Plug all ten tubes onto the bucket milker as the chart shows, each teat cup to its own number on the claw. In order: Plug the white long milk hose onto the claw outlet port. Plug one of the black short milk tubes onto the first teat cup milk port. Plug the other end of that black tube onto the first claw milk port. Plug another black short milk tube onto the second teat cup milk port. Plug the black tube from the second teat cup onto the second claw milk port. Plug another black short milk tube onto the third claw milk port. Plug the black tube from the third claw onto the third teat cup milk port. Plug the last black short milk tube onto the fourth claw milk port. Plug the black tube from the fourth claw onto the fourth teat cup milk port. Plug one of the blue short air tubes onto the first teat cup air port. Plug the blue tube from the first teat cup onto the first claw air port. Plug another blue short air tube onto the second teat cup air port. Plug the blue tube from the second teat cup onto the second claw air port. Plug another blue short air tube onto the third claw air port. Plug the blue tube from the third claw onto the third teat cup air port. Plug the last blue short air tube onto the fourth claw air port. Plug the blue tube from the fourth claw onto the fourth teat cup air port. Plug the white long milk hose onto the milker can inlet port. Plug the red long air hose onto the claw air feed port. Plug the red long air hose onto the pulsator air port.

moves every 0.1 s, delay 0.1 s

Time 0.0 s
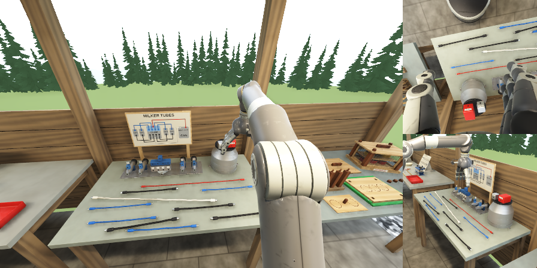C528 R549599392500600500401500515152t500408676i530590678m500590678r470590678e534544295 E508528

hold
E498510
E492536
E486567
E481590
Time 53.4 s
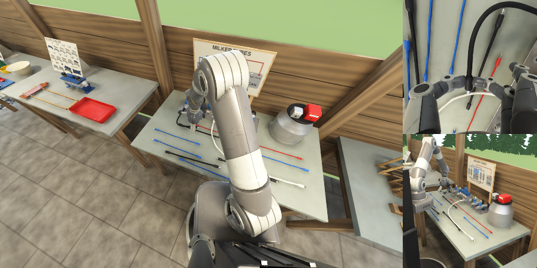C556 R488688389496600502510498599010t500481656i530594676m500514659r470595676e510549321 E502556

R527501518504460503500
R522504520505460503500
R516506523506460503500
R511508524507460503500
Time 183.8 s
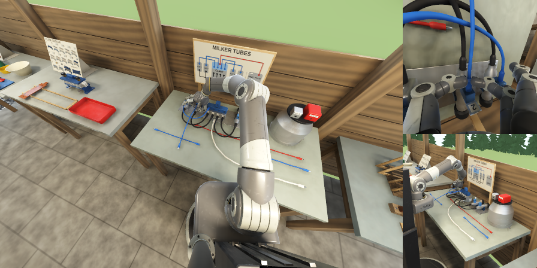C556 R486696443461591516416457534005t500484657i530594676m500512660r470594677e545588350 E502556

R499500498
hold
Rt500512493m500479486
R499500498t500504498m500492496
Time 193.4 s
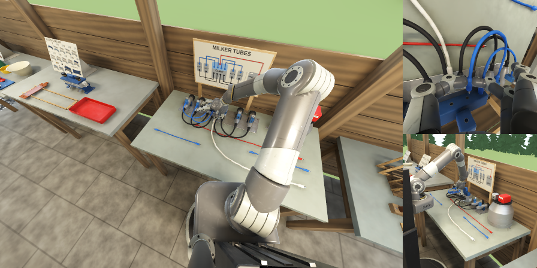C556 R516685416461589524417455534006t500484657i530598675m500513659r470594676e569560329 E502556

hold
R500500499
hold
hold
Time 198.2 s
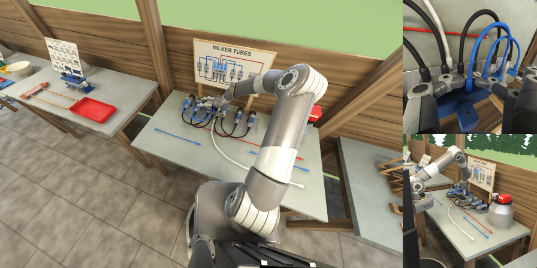C556 R519686423461589524417455533018t500478658i530619662m500520660r470621660e570564332 E502556

R501477484500497497500
R494469474499493492500
R476470470498486488500t500498500m500502500r500501499
R456479473499478485500
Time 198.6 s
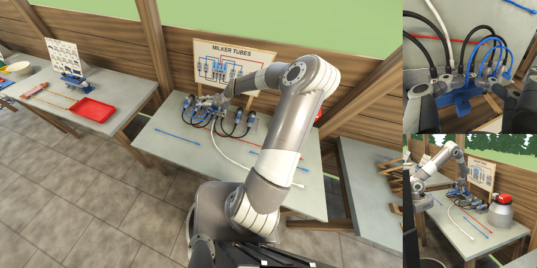C556 R517676415466592521412461527018t500478658i530624657m500520660r470624657e566555326 E502556

R442492481500473486500
R436502489501472488500
R434508494501472490500
R434509495501472491500
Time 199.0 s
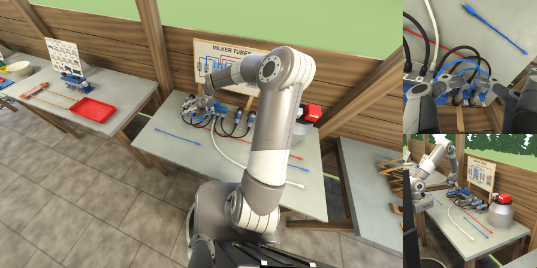C556 R493673407478597511403479489022t500476658i530624657m500521660r470625657e549550326 E502556

R435510495500472492500
R435509495500471493500
R435510496499471494500
R435510496499472494500
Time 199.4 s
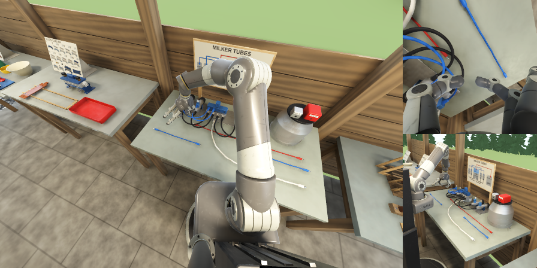C556 R464677405487599503416490447022t500476658i530624657m500522660r470625657e531560335 E502556

R436512495499473495500
R436514495499473496500
R440521496499476498500
R444530496500481501500
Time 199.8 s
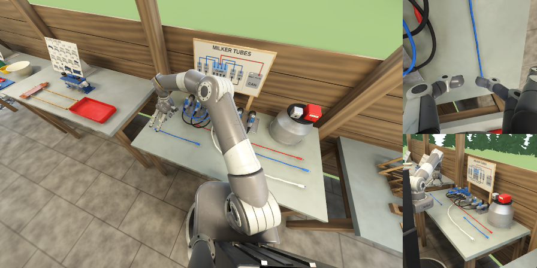C556 R439682404493600497440494420022t500476658i530624657m500522660r470625657e509576342 E502556

R452537497501487503500
R462539498502492504500
R472535499502495504500
R481526500502497504500
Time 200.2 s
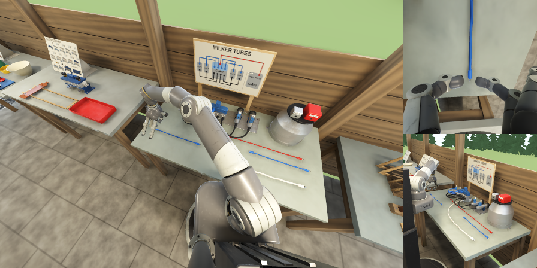C556 R417699402492600495461492408022t500476658i530624657m500522660r470625657e492597342 E502556

R489515501502499503500
R496506501
hold
hold
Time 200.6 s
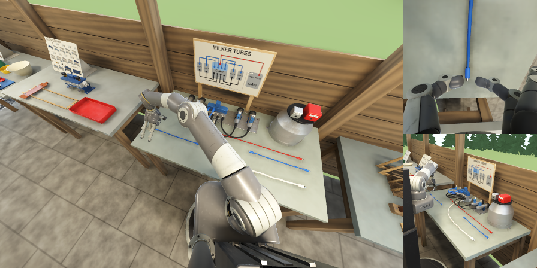C556 R412705402490599496463493408022t500476658i530624657m500522660r470625657e489605342 E502556

hold
hold
R500511500
R500523500
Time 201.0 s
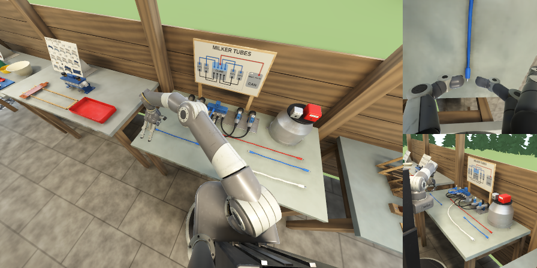C556 R412706402489599497463493408022t500476658i530624657m500522660r470625657e489604342 E502556

R500527500
R500522500
R500512500
hold
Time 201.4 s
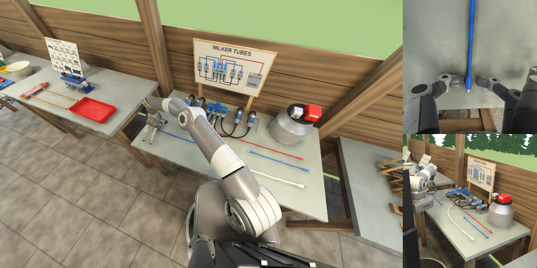C556 R412716402489599496462493408022t500476657i530624657m500522660r470625657e487612342 E502556

R500502499
Rt500504501m500496500
Rt500505501
Rm500495500
